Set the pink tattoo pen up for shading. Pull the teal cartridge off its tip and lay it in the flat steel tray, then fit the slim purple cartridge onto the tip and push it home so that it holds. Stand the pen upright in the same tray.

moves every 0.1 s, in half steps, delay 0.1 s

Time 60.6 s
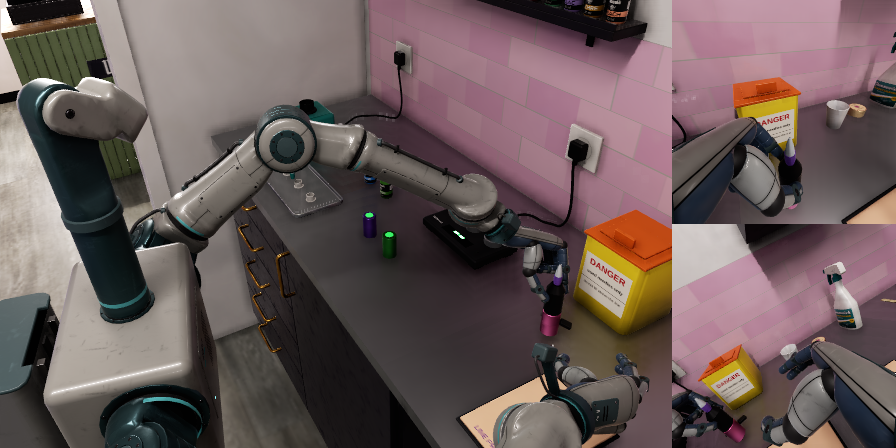C535 R587654385516542589598500482060t515510622i524585623m507585623r492531578l482532570e497622285 L593667438522582447407500462011t516479622i516437622m507467573r492471566l483469558e480593453

L500496500t501489498m500501498
Lt502486497i502512498
L500498500t502481495i503516496
L500494500t502481494i503518495m500500499
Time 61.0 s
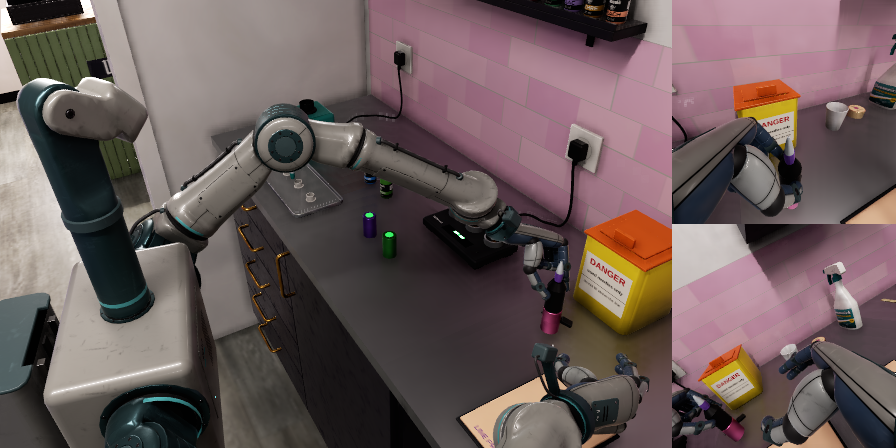C535 R587654385516542589598500482060t515510622i524585623m507585623r492531578l482532570e497622285 L593666438521582447407500462011t516478622i516437622m507468571r492471565l483469557e480592453

L498476499498496499500t501484496i502516496
L496456502498492499500t501486497i501514497
L485438514500488500500t502487497
L471432529502484501500t502488497i502511497
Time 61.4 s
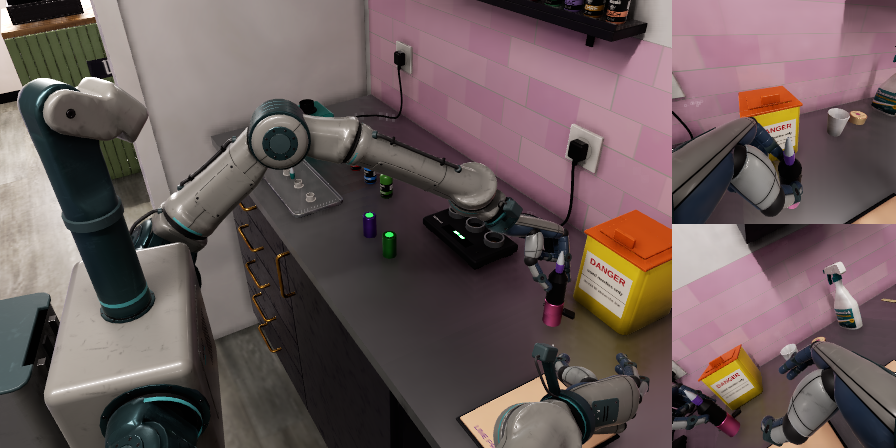C535 R587654386516542589598500482060t515510622i524585623m507585623r492531578l482532570e497622285 L592659438524582448409500458011t516479622i516437622m507468570r492471565l483469557e478589451

L457448549500478500500t501490497i501509498
L446474563499476502500t501491498i501507499
L439492575499478502500t501492499i501506499m500500501l500500501
L436498581500478500500t501490498i501507498
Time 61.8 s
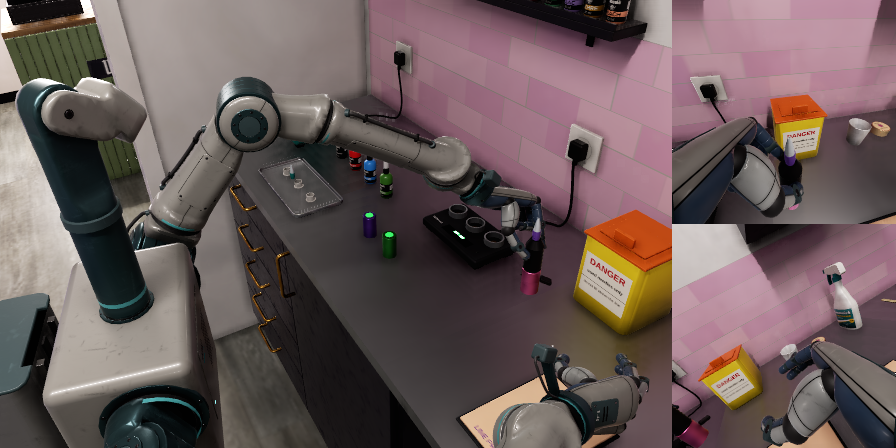C535 R587654385516542589598500482060t515510622i524585623m507585623r492531578l482532570e497622285 L582650450532582452417500444012t516480622i516437622m507468570r492471565l483469557e469579447

L433502581500480500500t501487497i501508498
L432500578502482501500i501510498
L432500578501480503500t501480495i502517496m500500501r499500499l501500502
L434500580499480502500t502471490i505529490
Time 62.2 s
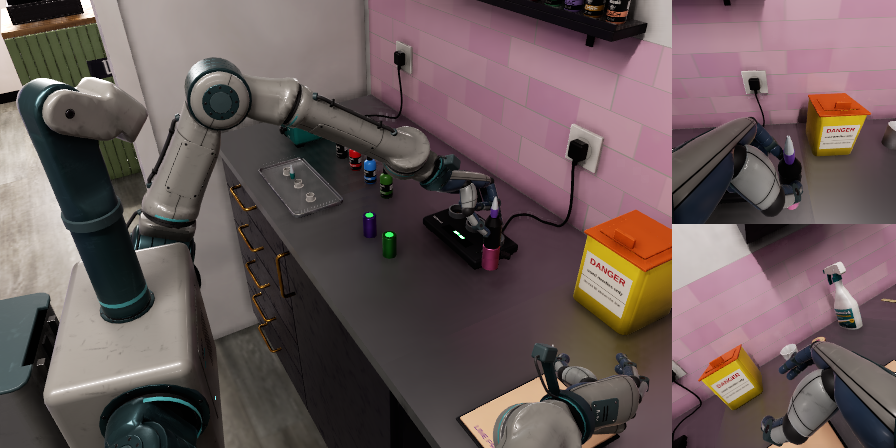C535 R587654385516542589598500482060t515510622i524585623m507585623r492531578l482532570e497622285 L568650469540582458427500432011t516478622i515436622m507468571r492471565l483469557e457573453

L434500580500480500500i505529489l501500501
L431500580502480501500t502477493i504522493m500500499r500500498
L431500577502480501500t502482495i502517495m500500498l501500500
L431500573499482502500t502486497i500513497
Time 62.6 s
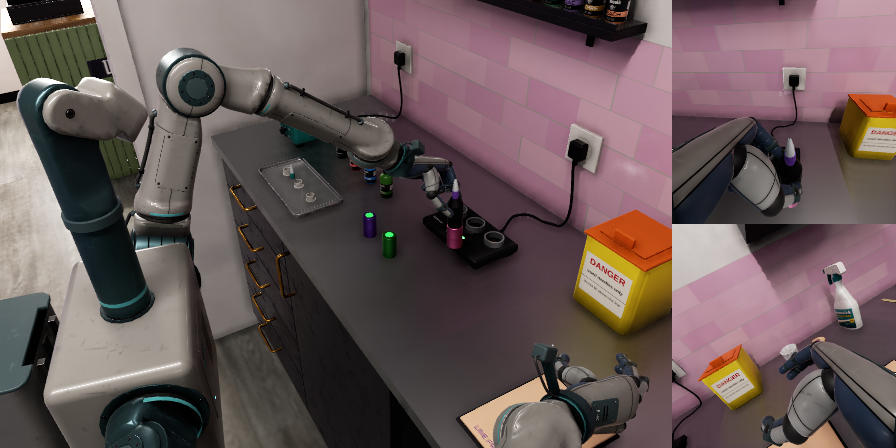C535 R587654386516542589598500482060t515510622i524585623m507585623r492531578l482532570e497622285 L553650487546582465439500421010t515478622i517438622m507468571r492471565l483469557e447569458

L442500563499484502500t502489498i500509498
L452500550500486500500t502491498i501508498e479494497
L457502544500488500500t502492498i501506499m500500501l500500501e494492478
L450500549502486501500t502494499i501506499m500500504r499499501l501500503e507490460
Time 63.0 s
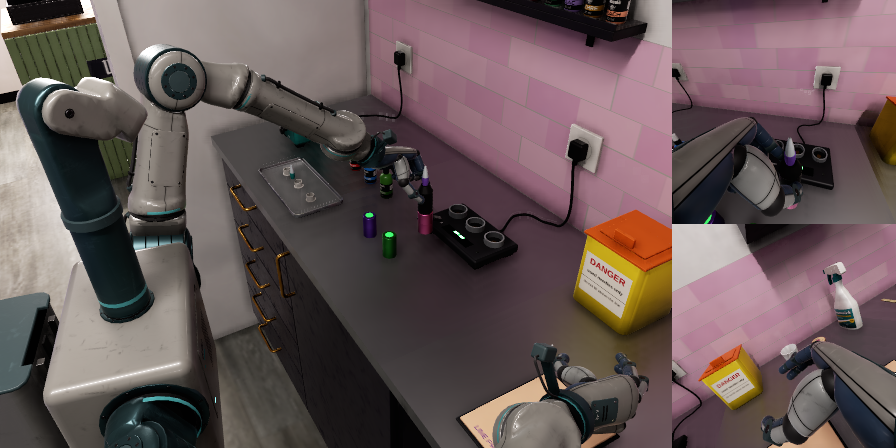C535 R587654386516542589598500482060t515510622i524585623m507585623r492531578l482532570e497622285 L541650500550582470449500414011t516479622i516437622m507467570r492471564l483469557e439568460

L438498561502482501500t501488497i501510498m500500505r499499502l501500504e509492457
L429498569500480500500t501481495i502517496m500500503e508494467
L424500573500480500500m500500499r500500498l501500500e511496474
L422502572500480500500t501485496i502513497m500500497r500500496e520500475
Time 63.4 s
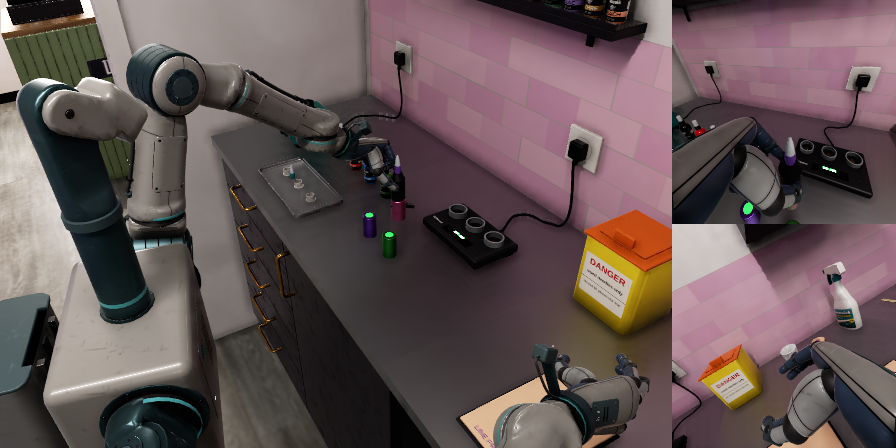C535 R587654385516542589598500482060t515510622i524585623m507585623r492531578l482532570e497622285 L527650514553582477461500408011t516479622i516438622m507468574r492470567l483469560e440566452

L421500570500480500500t501487497i501510498m500500497l501500498e530504473
L421500567501480503500t501490497i501508498m500500498r500500497e537508478
L422500565501478503500t502491498i501507499e541512485
L419500566500478500500t501492499i501507499m500500501r500500499l501500502e546516493
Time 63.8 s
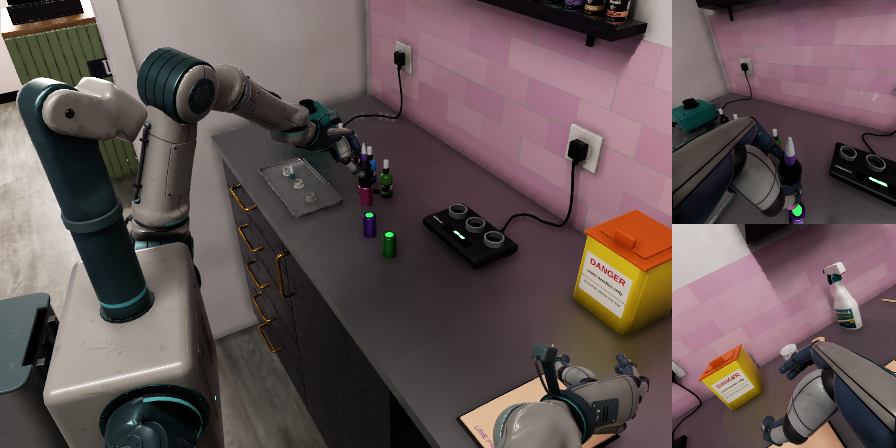C535 R587654385516542589598500482060t515510622i524585623m507585623r492531578l482532570e497622285 L510650530555582486475500403011t516479622i516437622m507467571r492471565l483469557e445566447

L419500566500480500500t502486497i502511498e547520503
L419500566500480500500t501481495i502515496e543522514
L420500564500478500500t501485496i501513497m500500499l500499500e521514527
R500500500 L417500565502478501500t501487497i501511498r499500498e499506537
